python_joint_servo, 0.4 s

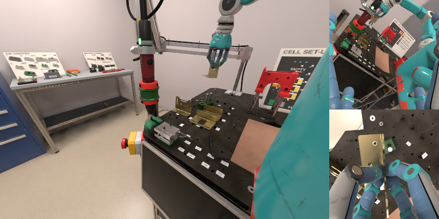R joints 8 117 -23 99 -76 64 6, 359 -625 1059, 15 -16 -97, -99 1 -15, 0, tips 0 -5 121, 7 0 122, 0 8 121, -5 0 123. L joints 42 81 -45 116 -1 46 -96, 383 177 1175, 0 -100 1, 0 1 100, 126, tips 0 73 123, 73 0 123, 0 -73 123, -73 0 123. Torso joints 494. Base. Head -46 28. Camera 140 -65 1116, 62 -64 -46, -72 -70 0
right.servo_j([0.141, 2.034, -0.404, 1.730, -1.321, 1.117, 0.099])
right.gripper.move(0.000)
right.move_thumb(0.000, -0.005, 0.121)
right.move_index(0.007, 0.000, 0.122)
right.move_middle(0.000, 0.008, 0.121)
right.move_ring(-0.005, 0.000, 0.123)
left.servo_j([0.737, 1.409, -0.791, 2.033, -0.018, 0.805, -1.675])
left.gripper.move(0.126)
left.move_thumb(0.000, 0.073, 0.123)
left.move_index(0.073, 0.000, 0.123)
left.move_middle(0.000, -0.073, 0.123)
left.move_ring(-0.073, 0.000, 0.123)
torso.move(0.494)
base.move(0.000, 0.000, 0.000)
head.move(-0.799, 0.480)

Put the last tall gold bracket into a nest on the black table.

right.servo_j([0.204, 1.791, -0.323, 1.750, -1.529, 1.219, -0.081])
right.move_thumb(-0.003, 0.025, 0.090)
right.move_index(-0.026, 0.000, 0.092)
right.move_middle(-0.006, -0.027, 0.088)
right.move_ring(0.033, 0.000, 0.079)
left.servo_j([0.736, 1.409, -0.790, 2.032, -0.017, 0.806, -1.676])
